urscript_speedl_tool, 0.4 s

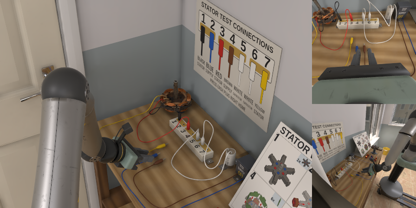R -44 982 1021, 68 58 46, 56 0 -83, 21. Camera 1859, -1 60 80, 100 2 0

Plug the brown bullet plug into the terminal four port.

speedl(in_tool([-0.001, 0.000, 0.074, 0.00, 0.00, 0.00]), a=5)
rq_move(206)
